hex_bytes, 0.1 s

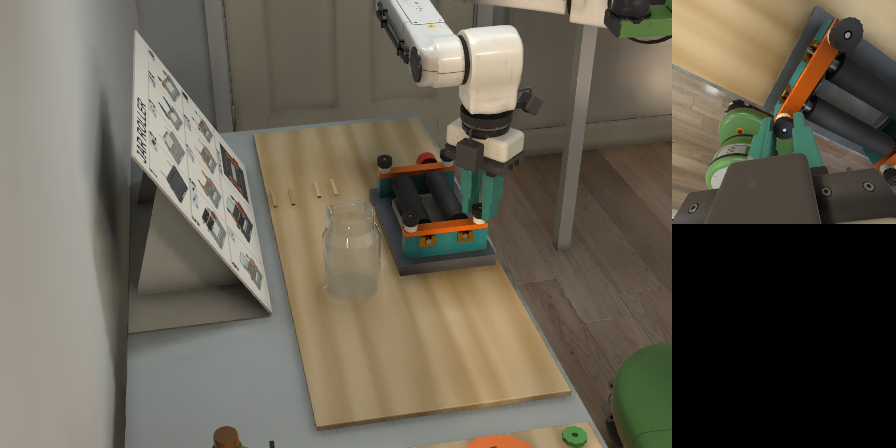R 184 701 1143, 0 100 0, -76 0 65, 22. Base. Camera 796, -1 54 84, 100 3 0

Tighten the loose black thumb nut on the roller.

8008008008007FEA8EDB2800800800
